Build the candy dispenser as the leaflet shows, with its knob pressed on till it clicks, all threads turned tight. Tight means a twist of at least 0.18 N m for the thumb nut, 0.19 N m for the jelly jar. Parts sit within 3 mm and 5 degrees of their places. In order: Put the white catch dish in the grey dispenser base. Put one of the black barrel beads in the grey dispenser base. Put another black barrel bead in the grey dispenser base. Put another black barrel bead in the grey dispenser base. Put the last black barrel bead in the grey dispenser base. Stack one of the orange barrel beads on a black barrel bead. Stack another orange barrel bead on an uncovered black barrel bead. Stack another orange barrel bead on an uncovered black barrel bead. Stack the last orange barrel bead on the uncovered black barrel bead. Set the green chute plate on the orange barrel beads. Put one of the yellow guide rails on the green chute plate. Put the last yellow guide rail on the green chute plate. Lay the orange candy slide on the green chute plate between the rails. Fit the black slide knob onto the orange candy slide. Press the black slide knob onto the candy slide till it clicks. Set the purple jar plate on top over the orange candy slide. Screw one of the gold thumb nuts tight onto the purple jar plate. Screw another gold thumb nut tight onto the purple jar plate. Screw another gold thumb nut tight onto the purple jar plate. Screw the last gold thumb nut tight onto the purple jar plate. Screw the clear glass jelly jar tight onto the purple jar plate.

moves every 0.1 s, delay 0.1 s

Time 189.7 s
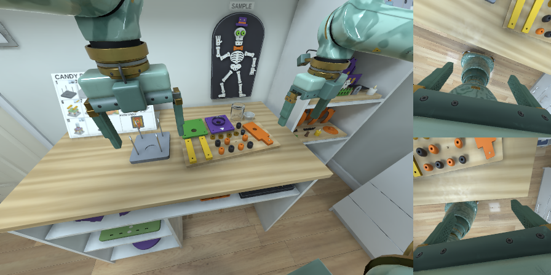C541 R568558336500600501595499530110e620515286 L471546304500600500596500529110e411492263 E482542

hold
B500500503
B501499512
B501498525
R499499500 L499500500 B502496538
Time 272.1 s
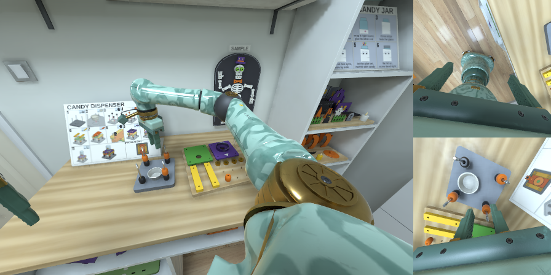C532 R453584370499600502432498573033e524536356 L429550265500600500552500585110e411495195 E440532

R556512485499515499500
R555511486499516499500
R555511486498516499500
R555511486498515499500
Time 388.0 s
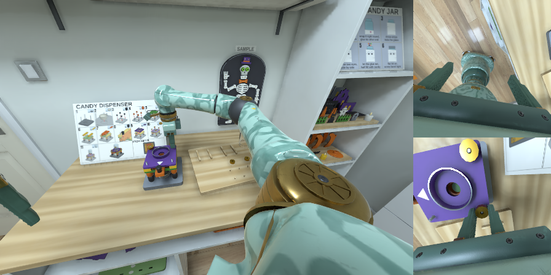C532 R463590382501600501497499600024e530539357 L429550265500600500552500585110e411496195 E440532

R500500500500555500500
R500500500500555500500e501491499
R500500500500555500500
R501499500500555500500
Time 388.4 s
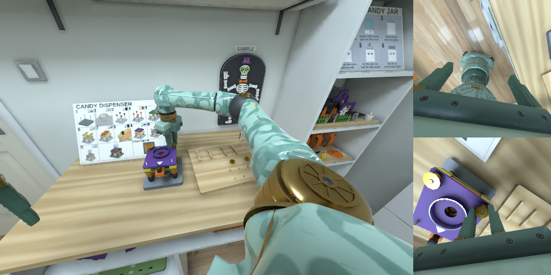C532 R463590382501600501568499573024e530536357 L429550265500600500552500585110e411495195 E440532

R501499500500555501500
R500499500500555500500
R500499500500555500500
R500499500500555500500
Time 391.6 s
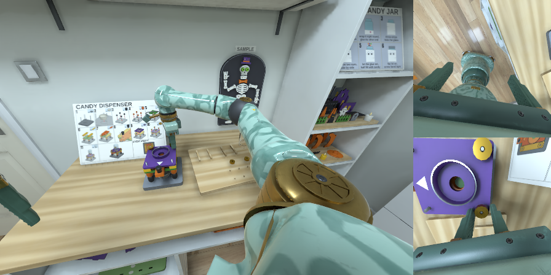C532 R463590382500600502443499582031e530541357 L429550265500600500552500585110e411495195 E440532

R500500499500446500500
R500499499500447500500
R500499500500447500500
R500500500501446500500
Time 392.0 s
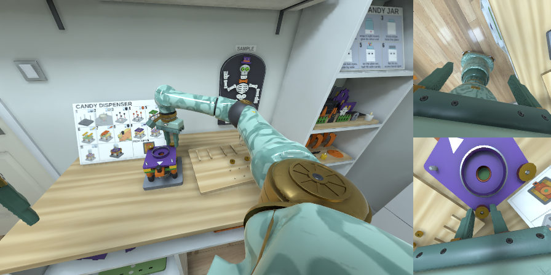C532 R462590382500600501400500510031e530543357 L429550265500600500552500585110e411495195 E440532

R500500499501447500500
R500499499500450500484e499503500
R500499499500466500500
R500499500500484500500
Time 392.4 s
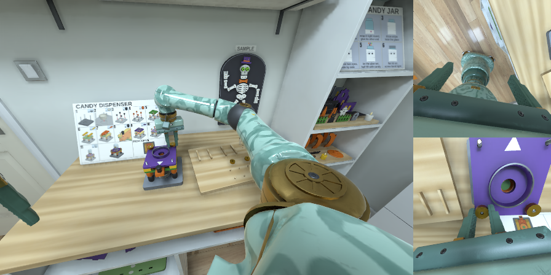C532 R462590382500600502412501453025e529545357 L429550265500600500552500585110e411495195 E440532

R500499500500497500500
R500499500500506500500
R500499500500525500500
R500499500500543500500
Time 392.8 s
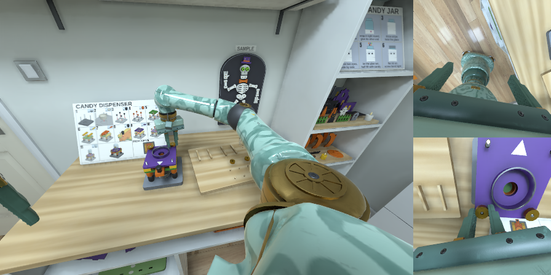C532 R462590382500600501407501464025e529545357 L429550265500600500552500585110e411495195 E440532

R501499500500552500500
R501499500500555500500
R501499500500555500500
R501499500500555500500
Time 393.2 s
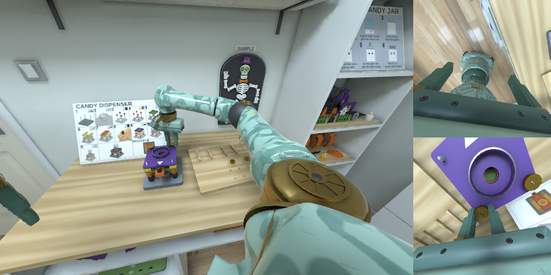C532 R463590382500600502408500538025e530543357 L429550265500600500552500585110e411495195 E440532

R501499500500555500500
R501499500500555500500
R501499500500554500500e499491500
R501499500500555500500
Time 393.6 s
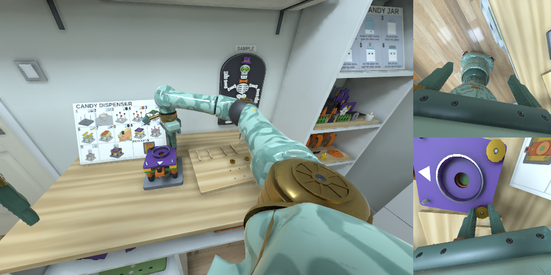C532 R463590382500600502462499592025e530540357 L429550265500600500552500585110e411495195 E440532

R500499500500554500500
R500499500500554500500
R500499500500554500500
R501499500500555500500
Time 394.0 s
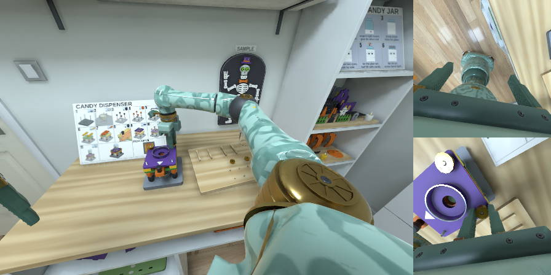C532 R463590382501600501546498589025e530538357 L429550265500600500552500585110e411495195 E440532

R501499500500555501500
R500499500500554501500
R500499500500554501500e500490499
R500499500499555500500
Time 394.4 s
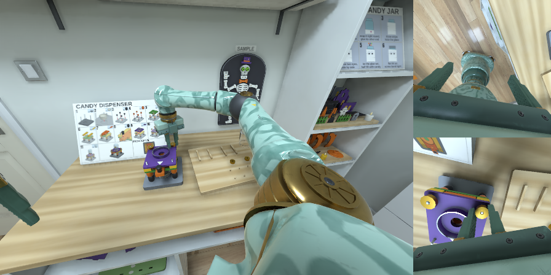C532 R462590382500600501592499540025e530535357 L429550265500600500552500585110e411495195 E440532

R500499500499555501500
R500499500500554501500
R500499500501554500500
R500499500500554500500
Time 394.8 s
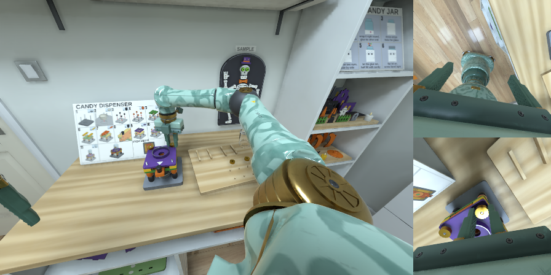C532 R462590382500600501593500464025e530532356 L429550265500600500552500585110e411496195 E440532

R500499500500554500500
R500499500500550500500
R500499500500533500500
hold
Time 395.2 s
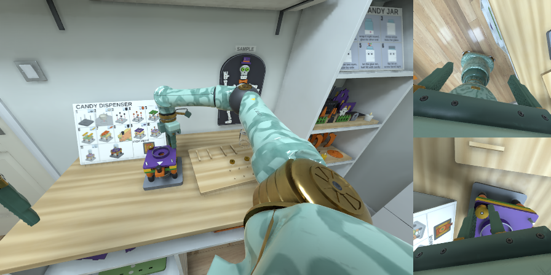C532 R462590382500600501551501414025e529530356 L429550265500600500552500585110e411496195 E440532

hold
R501499500500500500500
R501499500500500500510
R501499500500497500507
R500499500500490500500
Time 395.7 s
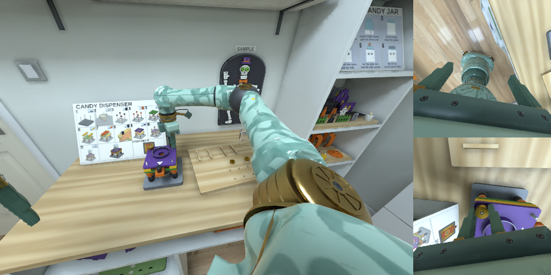C532 R462590382500600501550501413035e530530356 L429550265500600500552500585110e411496195 E440532

R500500500500474500500
R500500499500457500500
R501499499500448500500
R501499499501446500500e500504501
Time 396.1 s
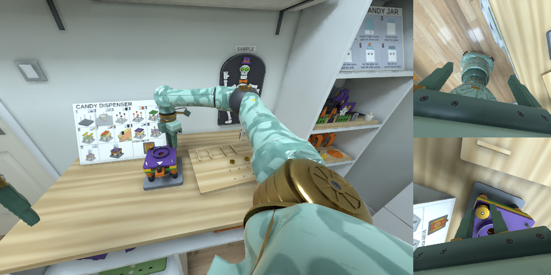C532 R462590382500600501587500451032e530533356 L429550265500600500552500585110e411496195 E440532

R501500500501447500500
R501500500500446500500
R501500500500446500500
R501499499500446500500
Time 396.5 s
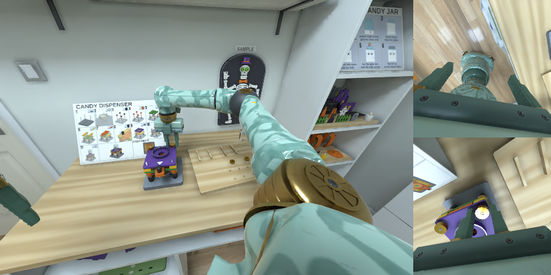C532 R462590382500600501599500516032e530535357 L429550265500600500552500585110e411496195 E440532

R501499499500447499500
R500499500500446499500
R500500500500447500500
R501500500500447500500e502504500
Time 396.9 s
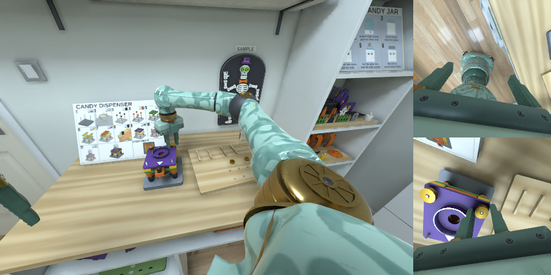C532 R462590382501600501560499580032e530538357 L429550265500600500552500585110e411496195 E440532

R501500500500446500500
R500499500500446500500
R500500500501446500500
R500499500501447500500
